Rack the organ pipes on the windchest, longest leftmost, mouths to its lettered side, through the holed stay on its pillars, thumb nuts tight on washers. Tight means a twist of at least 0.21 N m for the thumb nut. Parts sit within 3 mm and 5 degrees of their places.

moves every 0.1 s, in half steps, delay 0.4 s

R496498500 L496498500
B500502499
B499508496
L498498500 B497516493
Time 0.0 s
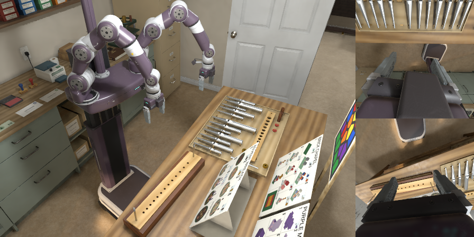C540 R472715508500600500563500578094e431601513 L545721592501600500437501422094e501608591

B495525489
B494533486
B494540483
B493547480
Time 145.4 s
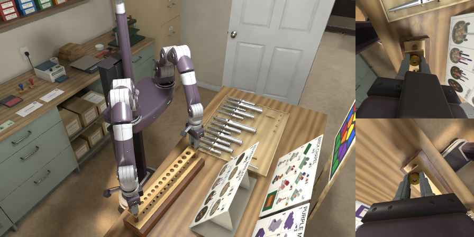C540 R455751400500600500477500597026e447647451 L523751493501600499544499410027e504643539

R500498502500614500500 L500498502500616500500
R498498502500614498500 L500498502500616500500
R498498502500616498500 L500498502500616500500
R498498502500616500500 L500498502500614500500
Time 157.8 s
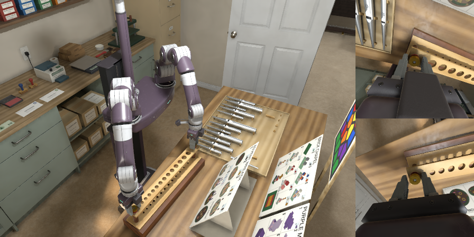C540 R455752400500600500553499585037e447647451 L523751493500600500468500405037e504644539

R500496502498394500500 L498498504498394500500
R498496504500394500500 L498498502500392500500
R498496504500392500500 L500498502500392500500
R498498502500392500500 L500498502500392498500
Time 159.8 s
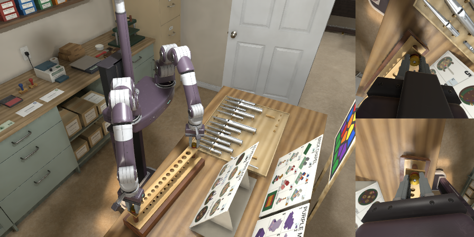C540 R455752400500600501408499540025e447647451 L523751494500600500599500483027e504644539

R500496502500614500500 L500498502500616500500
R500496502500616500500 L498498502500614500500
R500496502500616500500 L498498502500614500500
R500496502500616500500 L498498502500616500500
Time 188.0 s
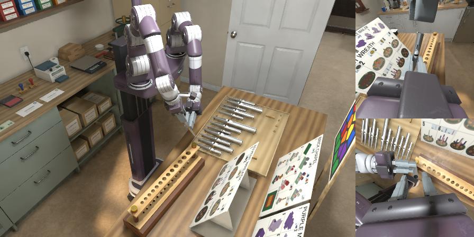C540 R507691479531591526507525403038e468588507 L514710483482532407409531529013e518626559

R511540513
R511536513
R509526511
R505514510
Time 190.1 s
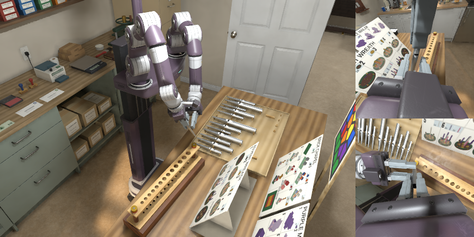C540 R510702481531591527507526404014e472593502 L514709484482533407410531529029e518625560

L484454503
L488470499
L494486501
R500498504 L498492502
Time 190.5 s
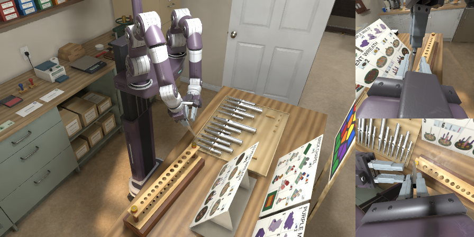C540 R510702482531591527507526404014e472593502 L513702491482533407410532529029e517616566

hold
hold
R491500489498494500500 L509510513502494502496
R481502471494486503500 L522524522506486505500
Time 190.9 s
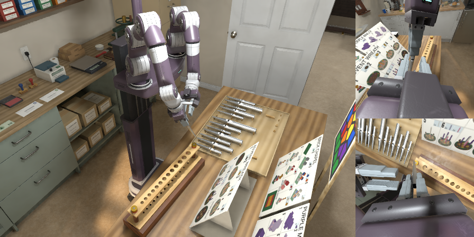C540 R510702481531591527507526404014e472593502 L511697491482533407410532529029e515613567

R467506449490478505500 L541542537511476511500
R458510429486470505500 L556558549515468515500
R448512414484464505500 L565568559517462515500
R444514408481460508500 L570574562519460516500
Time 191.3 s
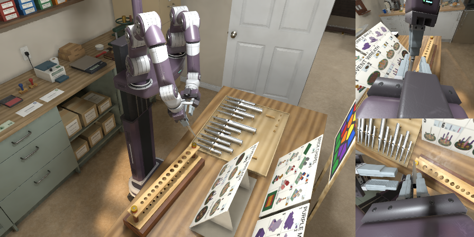C540 R510702481531591527508525404014e472593502 L512697492483533407409531528026e515613567

R442516409481460510500 L570576564520458518500
R440516409481458510500 L570576566520456518500
R438516409479458508500 L570576568519456516500
R436518409479458508500 L570576568521458516500
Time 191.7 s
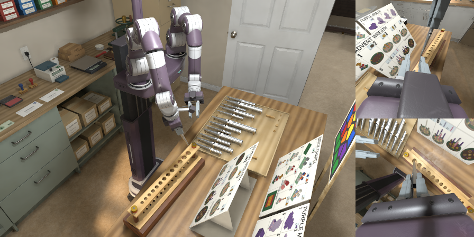C540 R502704466523594525527518406014e471597494 L523708500499541409403520511025e519617567

R436518409479458508500 L570576568521458516500
R436518411479458508500 L568576566519458516500
R434518413479456510500 L568576568520456518500
R432518414479458510500 L566574569522456518500
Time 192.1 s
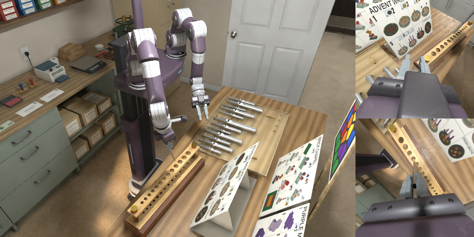C540 R489708447511598518554509416014e468603485 L537725513518555418402507483025e525624566

R435518419481460508500 L566574571522458518500
R440518429483464508500 L566574571521458516500
R455512448486472505500 L566574571521456516500
R471506466490482503500 L562574569519458516500
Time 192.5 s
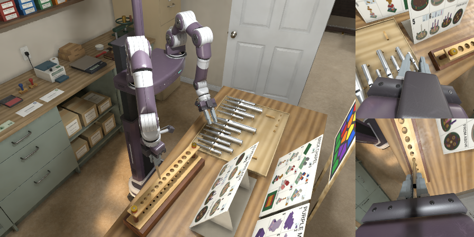C540 R476713428502600506576502436014e464611477 L552741526532568434410499456025e533633567

R487500485494492503500 L560568567519460516500
R494498499 L555562561517462517500
L540546547513472513500
L525530532509482507500
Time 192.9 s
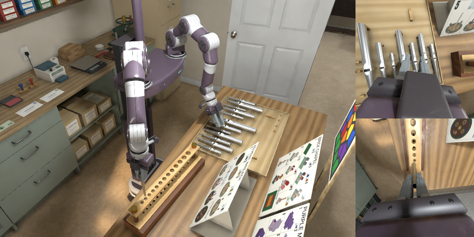C540 R463717412498600495591500458014e459618471 L568759542539582459431497428025e544644569

L512512517506490501500
hold
hold
hold
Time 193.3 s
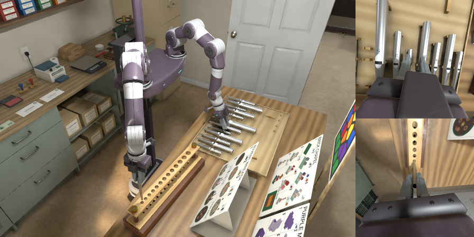C540 R462717410497600493592500460014e459619471 L577770552537590476448499415025e549650572

hold
hold
R500498504 L502500502
R500498504
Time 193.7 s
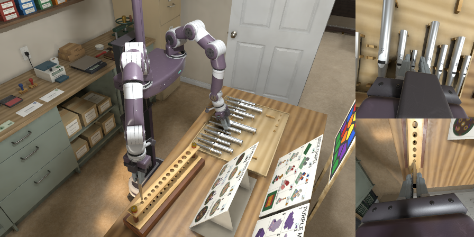C540 R462717410497600493592500460014e459619471 L579772554538590480451501413025e550651572

hold
hold
R498512502 L487502509
R496532502498500498500 L475510516
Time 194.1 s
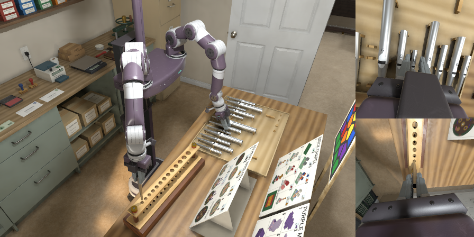C540 R462717410497600493592500460014e459619471 L579772554538590480451501413025e550651572

R496558502 L462520523
R498574504 L458530526
R500576504 L469536519
R500566502 L489538507498500502500
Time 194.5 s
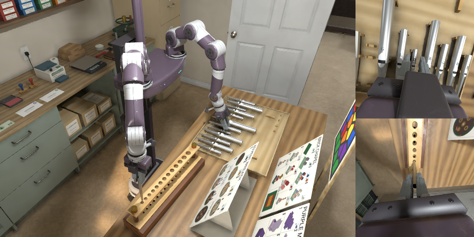C540 R462719410497600493592500460014e459619471 L577773554538590480451501413025e550652572

R500548504 L498530504
R500532504 L500522504
R500522504 L498510504
R499516506
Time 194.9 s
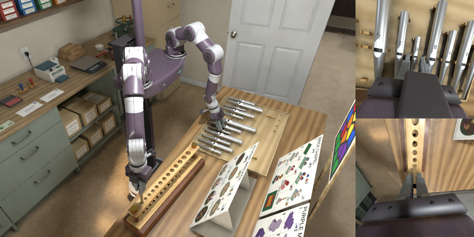C540 R462736410497600493592499460014e459631466 L571781558537591480451500413025e548659571

R499508506
hold
R500498504
hold
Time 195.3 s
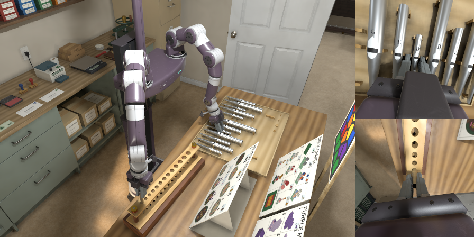C540 R462742410497600492592499460014e459636465 L571784558537591479451500413025e548662572

R500498504
R500500504
R500502504500500500517 L498500502500500500484
R500502504
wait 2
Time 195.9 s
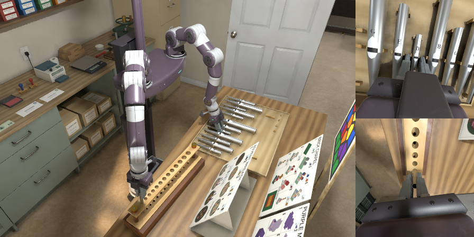C540 R462743410497600492592499460014e459636465 L571784558537591479451500413025e548662572

R498494502 L498496502
R498480504 L498484502
R503462510502502500500 L498466500498502498500
R515452533504508500500 L493440491492508495500
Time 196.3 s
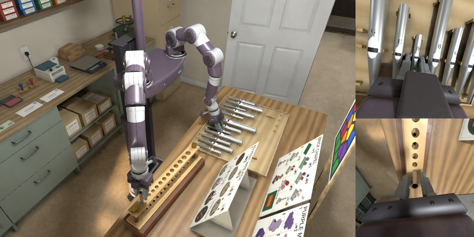C540 R462743411497600492592500460031e459637465 L571784558537591479451500413024e548662572

R531448562506514499500 L488426477485514491500
R548458586508520499500 L481424462477524486500
R555472598510522499500 L475428448468534481494
R559482603512524499500 L467432443462538479500
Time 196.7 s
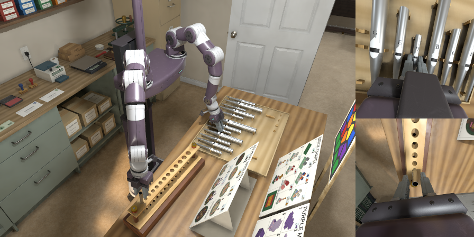C540 R463739411497600493591500459031e460631467 L570779558537590478450500413015e548656572

R559482603512526497509 L463434445460540479500
R559480603512526497500 L459438449460540479504
R559480603512524497500 L456438454460540479500
R559480605512524499500 L454440460460540479500
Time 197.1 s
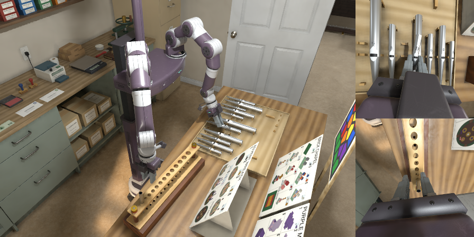C540 R473731429497600499584502446031e467619475 L566763549541580456434492425015e544648572

R559480605512524499500 L455444464460540479500
R559480605512524497500 L453450470460540479500
R559482603512526497500 L452454474460540479500
R559482603512526497500 L452456478460540479500
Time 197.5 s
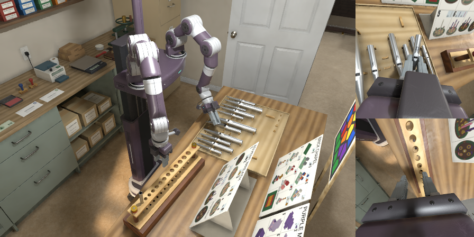C540 R483728447498600505575505434040e472613481 L558752539536562430417486446015e544649574

R559480603512526497500 L452462482460540477500
R559480605512524497500 L453466486460540477500
R561480603512524497500 L453472492462540479500
R561480603512524497500 L455480496464538481500
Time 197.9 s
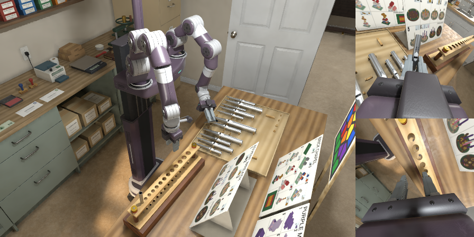C540 R497724470501599513560510421040e481605493 L548741532518532407403490478015e546656579

R561480603514524497500 L462486499466534483500
R561478603514526497500 L472492502475524486500
R559478601512526497500 L482496502485516489500
R557480597512524497500 L490498501492508495500
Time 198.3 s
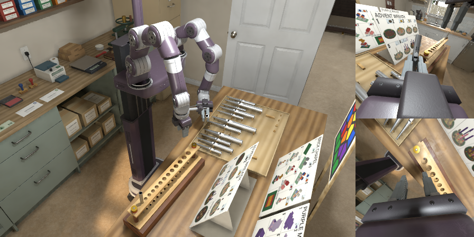C540 R510720491505598519545515412040e487601504 L538735529494506400400503507015e548665583

R552482590512522497500 L494498503
R540484569510516497500
R526488546506510497500
R512494523504506498500
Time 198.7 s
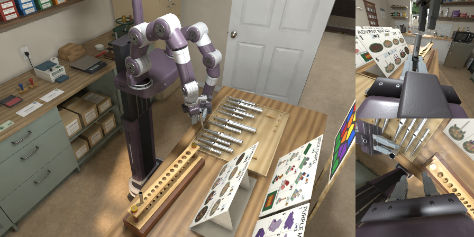C540 R522716512509597524529521407040e491598515 L533733528478491403403514521015e548671584

hold
R500498502
hold
hold
